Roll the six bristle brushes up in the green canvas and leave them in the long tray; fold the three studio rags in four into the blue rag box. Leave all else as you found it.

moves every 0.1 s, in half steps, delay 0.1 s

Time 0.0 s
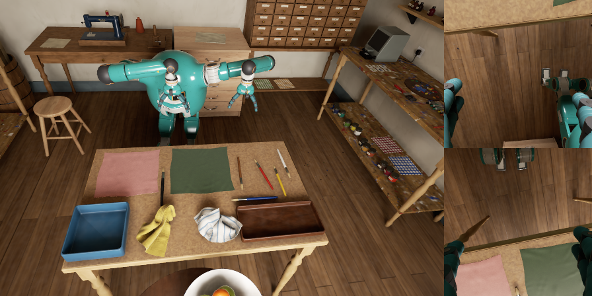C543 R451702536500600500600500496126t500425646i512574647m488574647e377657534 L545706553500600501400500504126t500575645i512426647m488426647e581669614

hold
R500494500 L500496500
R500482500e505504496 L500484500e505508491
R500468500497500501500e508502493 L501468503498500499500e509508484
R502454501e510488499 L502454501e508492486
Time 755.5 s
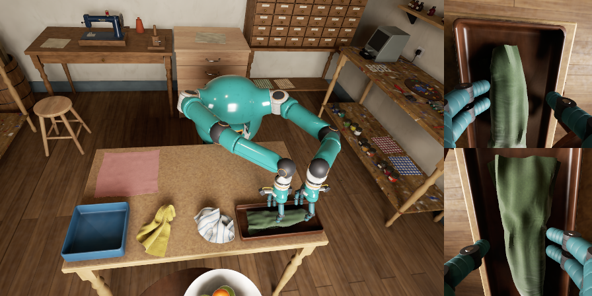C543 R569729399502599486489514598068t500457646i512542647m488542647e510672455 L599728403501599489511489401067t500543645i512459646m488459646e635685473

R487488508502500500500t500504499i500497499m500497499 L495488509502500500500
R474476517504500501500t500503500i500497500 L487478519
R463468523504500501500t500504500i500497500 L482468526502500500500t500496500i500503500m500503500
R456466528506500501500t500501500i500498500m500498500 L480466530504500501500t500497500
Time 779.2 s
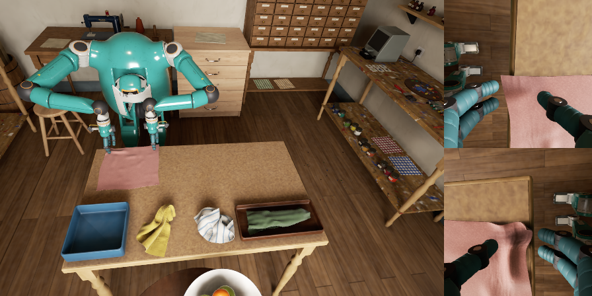C543 R371743499501600491489509599050t500466646i512533647m488533647e298668508 L426743510501599489511489401048t500533646i512468647m488468647e498678537

R500504500t500497500i500504500m500503500 L498504502496500499500t500503500i500496500m500496500
R500506500496500499500t500494500i500506500m500506500 L498504500496500499500t500505500i500495500m500495500
R500508500496500499500 L500506500496500499500
R500510500494500499500t500495500i500504500m500505500 L498510500494500499500t500504500i500497500m500497500
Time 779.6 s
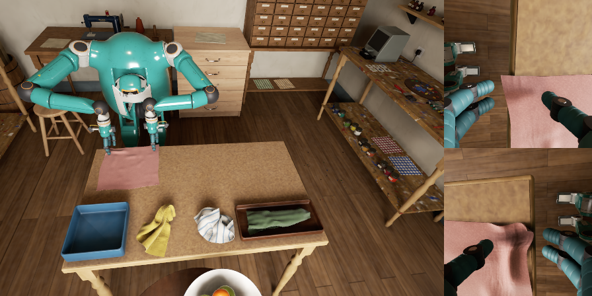C543 R371744499501599488489512599061t500461646i512538647m488538647e297669508 L426744510501599486511486402058t500538646i512463647m488463647e498679537

R500512500494500499500i500503500 L498510500492500499500t500504500i500497500m500497500
R500512500492500499500t500497500i500503500m500503500 L498510500492500499500t500503500
R500512500492500499500t500497500i500504500m500504500 L500512500492500499500t500502500i500497500m500497500
R500510500492500499500m500503500 L500510502492500499500
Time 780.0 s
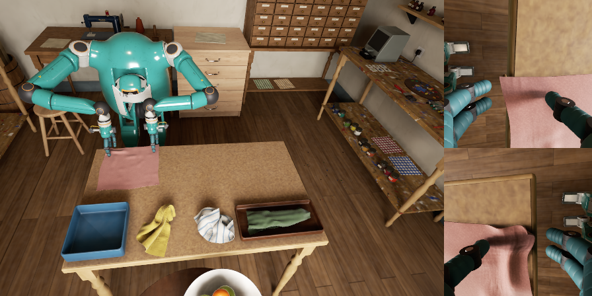C543 R371747499502598482489518598069t500456646i512542647m488543647e297671509 L426746510502598480511480403065t500542646i512460647m488460647e498681538

R500508500492500499500t500501500i500499500m500499500 L500508502494500499500t500499500i500501500m500501500
R500504502492500499500i500498500m500498500 L500504500494500499500i500501500m500501500
R500502502492500499500t500504500i500496500m500496500 L500502500492500499500t500496500i500504500m500504500
R500502502492500499500i500498500m500498500 L500502502492500499500t500495500
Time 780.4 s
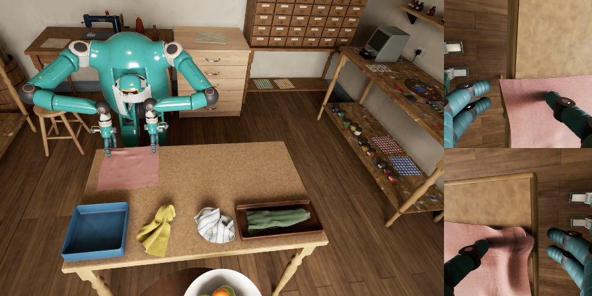C543 R371748499503597477489523597070t500456645i512542647m488542647e297672509 L426747510503597476511476404065t500542646i512460647m488460647e498682538

R499502504492500499500t500510499i500494499m500494499 L500502502492500499500t500497500
R499502506492500499500t500501500i500499500m500499500 L500500502492500499500t500496500i500503500m500503500
R499502506492500499500t500508499i500493499m500493499 L500500500492500499500t500489498i500508499m500508499
R499500506492500499500t500503500i500497500m500497500 L500502500492500499500t500499500i500501500m500501500
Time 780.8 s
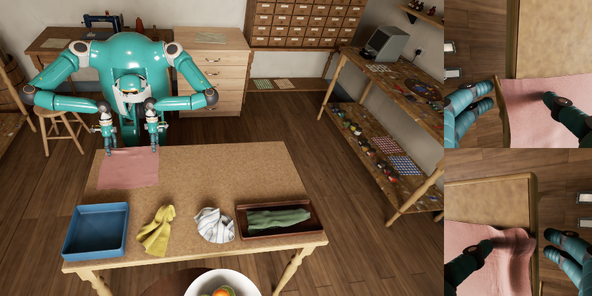C543 R371748500503596471489530595061t500461645i512539646m488539646e297674510 L426747510503595470510469405057t500537646i512463647m488463647e498683539

R499500506492500499500t500505500i500496500m500496500 L500502502492500499500t500493499i500506499m500506499
R499502506492500499500t500512498i500491499m500491499e502500498 L500500502492500499500t500500501i500502501m500502501
R499502506494500499500t500504500i500495500m500495500 L500500500494500499500t500495500i500504500m500504500
R499500504494500499500t500503500i500496500m500496500 L500500500494498499500t500498500
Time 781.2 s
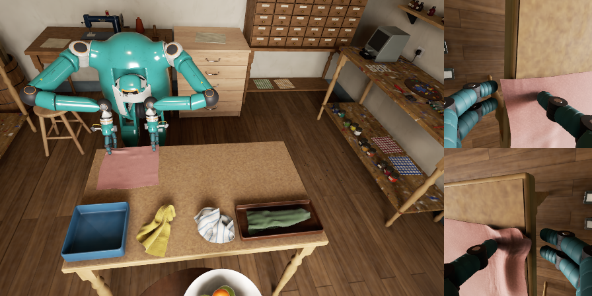C543 R371748501504594465490535593046t500469644i512532646m488532646e297675510 L426748510504593464510464407046t500532645i512468646m488468647e498684539

R499500506494500499500t500502500i500498500m500498500 L500500500494500499500t500496499i500503499m500503499
Rt500502501i500498501m500498501 L500502500496500499500t500490498i500508499m500509499
R500502502496500499500t500504500i500497500m500497500 L500500500496500499500t500499500i500501500m500501500
R500502502t500512497i500490498m500491498 L500500500t500492498i500507499m500507499
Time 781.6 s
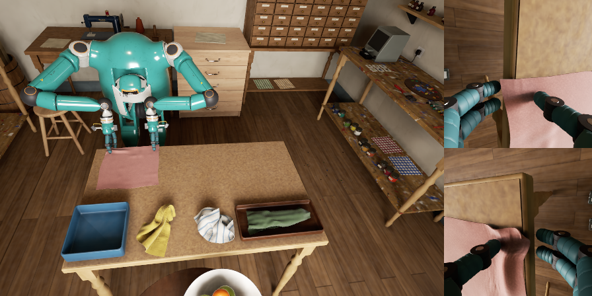C543 R371748502505592461490539591041t500471645i512529646m488529646e297676510 L426748510504592460510460409034t500525644i512474646m488474646e498685539

Rt500502500i500498500m500498500 Lt500503502i500500501m500499501
Rt500509498i500494499m500494499 Li500500501
Rt500496501i500503501m500503501 Lt500505502
Rt500496502 Lm500499500
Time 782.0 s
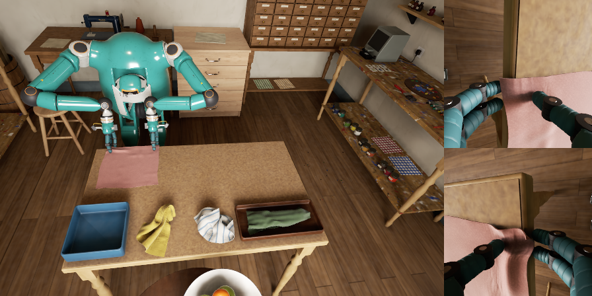C543 R371748502505592461490540591031t500475644i512524646m488524646e297676510 L426748510504592460510460409035t500526645i512474646m488474647e498686539

Rt500495502m500503501
Rt500495502 Lt500502500
R499502496502500502500 L500502498502500500500
R499502496504500501500 L500502498504500501500
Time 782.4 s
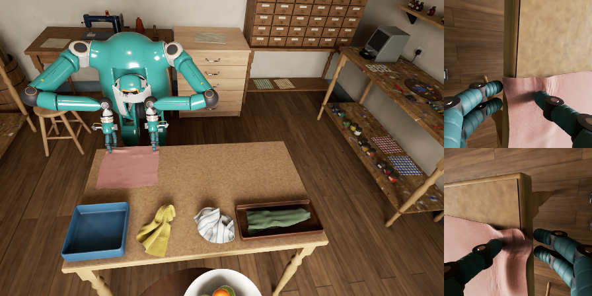C543 R371748502505592461490539591037t500472646i512526646m488527646e297676510 L426748510504592460510460409037t500528646i512474647m488474647e498686539

R500502498508500501500t500497500i500501500m500501500 L500502500506500501500t500502500i500499500e501490496
R500504498508500501500 L500502500508500501500
R500504498506500501500t500501500i500500501m500499500 Lt500498500i500502500m500501500
R500504500502500500500m500499500 L500502500t500494499i500505499m500504499
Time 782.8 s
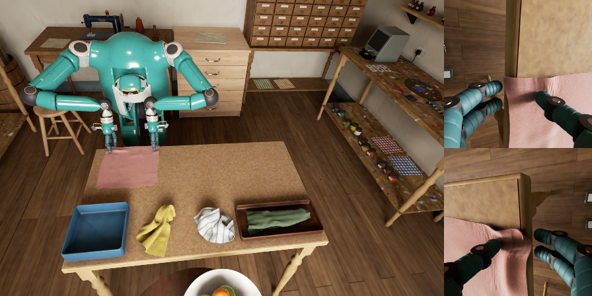C543 R371748502504593465490536593040t500470645i512527646m488527646e297675510 L426748510504593464511464407039t500529645i512473647m488474647e498684539

R500504502496500499500t500501500i500499500 L500504502498500500500t500499500i500501500m500501500
R499506504494500499500t500507498i500495498m500495499 L499504506496500499500t500495499i500503499m500504499
R499504506496500499500t500501500i500498500m500499500 L499504508494500499500t500501500i500500501m500500501
R499504506496500499500t500508498i500495499m500496499 L499504506494500499500t500495499i500503499m500503499
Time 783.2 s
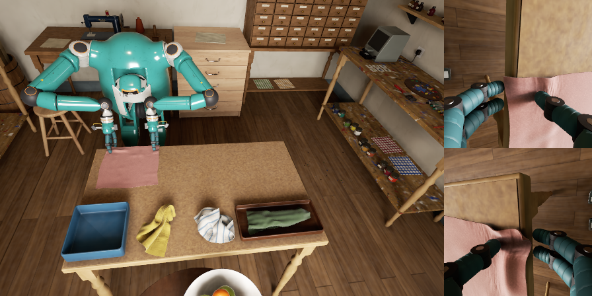C543 R371748503505592461490539592037t500471645i512524646m488525646e297676510 L426748511504592462511461408035t500528645i512476646m488476646e498684539

R497504506494500499500t500499501i500499501m500499501 L499502506496500499500t500501500i500501500m500500501
R497502506494500501500t500506499i500497500m500496500 L499502506496500499500t500493499i500504499m500504499
R499502506496500501500t500499501i500499501m500499501 L499502506496500499500t500498501i500500501m500501501
R499502504494500499500t500507498i500496499m500496499 L499502506494500499500t500496500m500501500
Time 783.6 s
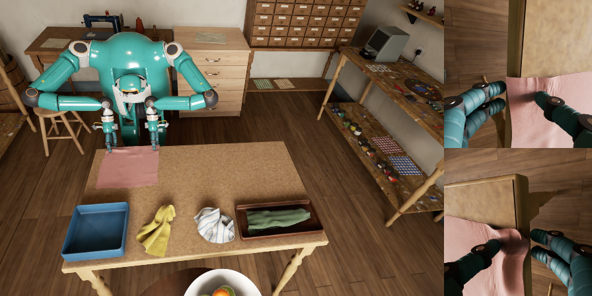C543 R371748504505590457490543590034t500471645i512522646m488522646e297677510 L426748512504591458510458410032t500528645i512479646m488478646e497686540

R499504506494500499500t500503500i500499500m500499500 L499502506494500499500t500496500i500500501
R499502506494500499500t500505500m500499500 L499502506494500499500t500497500i500501500m500501500
R499502506494500499500t500501500 L499502504496500499500t500492498i500506498m500505499
R499502504494500499500t500508498i500494499m500495499 L499502504496500499500t500494500i500502500m500502500
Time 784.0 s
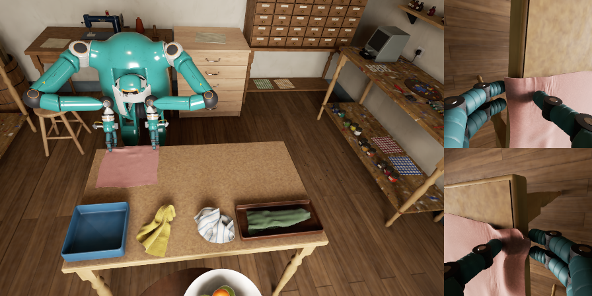C543 R371748505505588453490547588031t500473646i512520646m488521646e297679511 L425748512505589454510454412031t500527646i512479647m488479646e497687540

R499502504496500499500t500502499i500500501m500500501 L499502504496500499500t500492498i500506499m500505499
Rt500510497i500495498m500495498 Lt500486495i500509497m500508497
Rt500517495i500490497m500489497 Lt500485495i500511497m500510497
Rt500521493i500486495m500486495 Lt500489496i500506498m500506498
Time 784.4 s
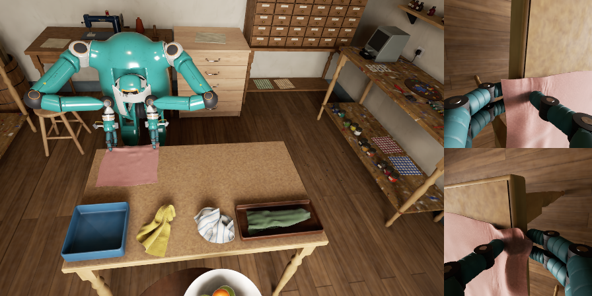C543 R371748505506587451490550586024t500476645i512517646m488518646e298680511 L425748513505587452510451413017t500520644i512486645m488486645e497688540

Rt500516494 Lt500495499i500501500m500501500
Rt500510497i500495499m500495499 Lt500498500i500498501m500498501
Rt500504500i500500501m500500501 Lt500500501i500497502m500497502
Rt500500502i500503502m500503502 Lt500501501i500497502m500497502
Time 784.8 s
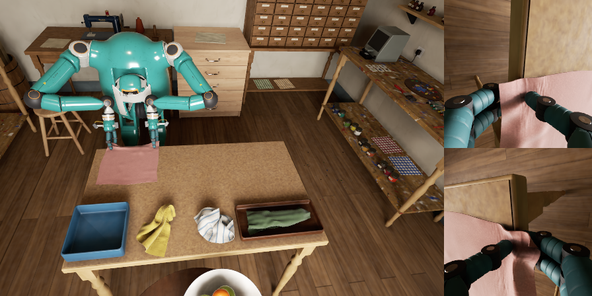C543 R371748505506587450491550586007t500485642i512508643m488509643e298680511 L425748513505587451510451413011t500517643i512489644m488488644e497688540

hold
Rm500502501 Li500498501
Rt500500501 Lt500501501m500499501
Ri500501501m500501501
Ri500502501m500502501 Li500499500m500499500
R499504496t500499501i500504501m500503501 L502500498i500498500m500498500
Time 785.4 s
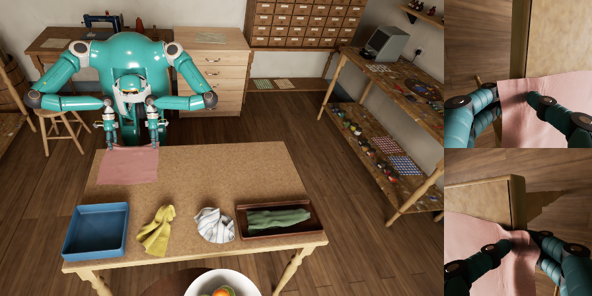C543 R371748506506587450490550586011t500483644i512511645m488512645e298680511 L425748513505587452510451413016t500519644i512486646m488485646e497688540

R499500496504500501500i500504501m500504501 L503498496502500498500t500501501i500500501m500501500
R499498496 L501496496t500498499i500503499m500503499
R499496496504500501500i500499500m500499500 L500494498502500500500t500492498i500508498m500508498
R500494498t500504499i500495499m500495499 L500494498t500485494i500512495m500512495
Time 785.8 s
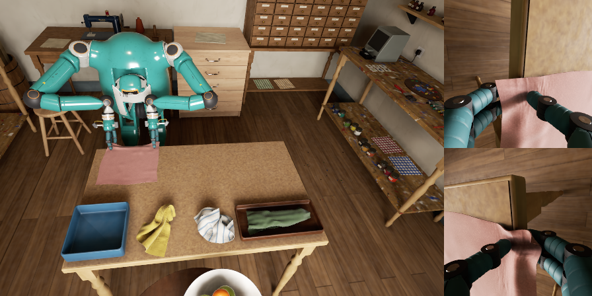C543 R371747505506588453490548587015t500483645i512515646m488515646e297679511 L425747513505588453510452413012t500517644i512488646m488488646e497688540

R500494498502500500500t500511496i500490496m500490496 L500494498502500500500t500483493i500514495m500514495
R500496500504500501500t500518492i500485494m500485494 L500496500t500503503i500495502m500496502
R500496498t500512495i500489496m500489496 L500496498502500500500t500506504i500496503m500495503
R500496498502500500500t500493504i500505503m500505503 L500496498504500501500t500503502i500499501m500497501
